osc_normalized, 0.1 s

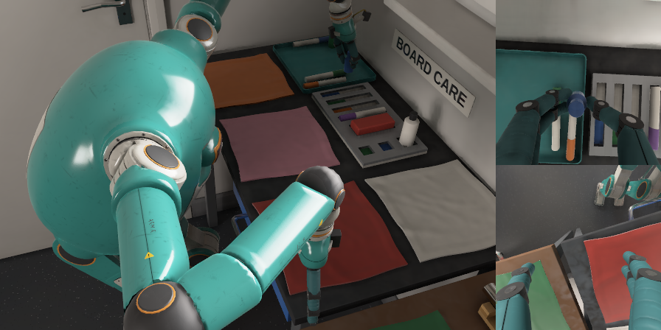R 370 -300 870, -1 0 -100, -13 99 0, 126, tips 0 -75 146, 12 74 147, -12 74 147. L 508 453 882, 28 11 -95, 37 -93 0, 20, tips 0 18 145, 12 -17 147, -12 -19 147. Base. Camera 306 -811 1622, -6 73 -68, 100 7 -1

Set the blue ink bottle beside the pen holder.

[0.000, 0.000, 0.000, 0.000, 0.000, 0.000, -1.00, 0.000, 0.000, 0.000, 0.000, 0.000, 0.000, 0.000, 0.000, 0.000, -0.032, -0.082, 0.013, 0.000, 0.000, 0.000, 0.92, 0.000, 0.000, 0.000, 0.000, 0.000, 0.000, 0.000, 0.000, 0.000, 0.000, 0.000, 0.000]
